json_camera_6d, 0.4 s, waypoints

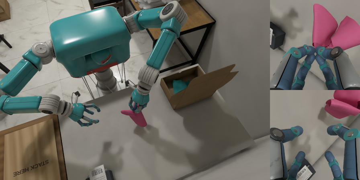R -201 132 795, 68 35 64, 51 39 -76, 59, tips 0 -36 123, 37 0 123, 0 36 123, -37 0 123. L 4 93 790, -24 71 66, -11 -69 71, 5, tips 0 10 123, 9 0 123, 0 -9 123, -10 0 123. Base. Camera 944, -3 -48 -88
{"right": {"position": [-0.201, 0.132, 0.795], "rotation": [0.520, -0.850, -0.087, 0.514, 0.392, -0.763], "gripper": 0.059, "thumb": [0.000, -0.036, 0.123], "index": [0.037, 0.000, 0.123], "middle": [0.000, 0.036, 0.123], "ring": [-0.037, 0.000, 0.123]}, "left": {"position": [0.004, 0.093, 0.790], "rotation": [-0.966, -0.098, -0.240, -0.107, -0.693, 0.713], "gripper": 0.005, "thumb": [0.000, 0.010, 0.123], "index": [0.009, 0.000, 0.123], "middle": [0.000, -0.009, 0.123], "ring": [-0.010, 0.000, 0.123]}, "base": [0.000, 0.000, 0.000]}

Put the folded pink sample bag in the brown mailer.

{"right": {"position": [-0.138, 0.105, 0.784], "rotation": [0.423, -0.898, -0.121, 0.483, 0.337, -0.808], "gripper": 0.059, "thumb": [0.000, -0.036, 0.123], "index": [0.036, 0.000, 0.123], "middle": [0.000, 0.037, 0.123], "ring": [-0.036, 0.000, 0.123]}, "left": {"position": [-0.010, 0.095, 0.777], "rotation": [-0.954, 0.010, -0.300, -0.229, -0.667, 0.709], "gripper": 0.004, "thumb": [0.000, 0.009, 0.123], "index": [0.009, 0.000, 0.123], "middle": [0.000, -0.009, 0.123], "ring": [-0.009, 0.000, 0.123]}, "base": [0.000, 0.000, 0.000]}
